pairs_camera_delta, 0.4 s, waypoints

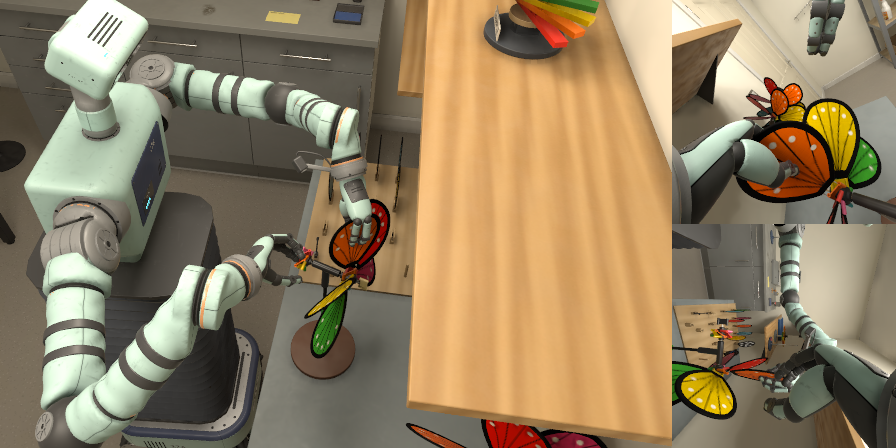R -64 70 883, 69 32 65, -3 -89 46, 26, tips 13 20 104, 20 59 106, 5 58 105. L 36 27 1002, 1 75 67, -43 -60 68, 0, tips 14 -33 103, 20 -42 106, 5 -41 105. Base. Camera 1994, 3 -66 -75

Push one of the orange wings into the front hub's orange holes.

R: position x=+0 y=+0 z=+0 grip=+1 thumb thumb_x=+0 thumb_y=+0 thumb_z=+0 index index_x=+0 index_y=+0 index_z=+0 middle middle_x=+0 middle_y=+0 middle_z=+0 | L: position x=-1 y=+7 z=+7 grip=+1 thumb thumb_x=+5 thumb_y=-46 thumb_z=-41 index index_x=-11 index_y=+29 index_z=-20 middle middle_x=-4 middle_y=+24 middle_z=-19 | base forward=+0 left=+0 turn_left=+0.0
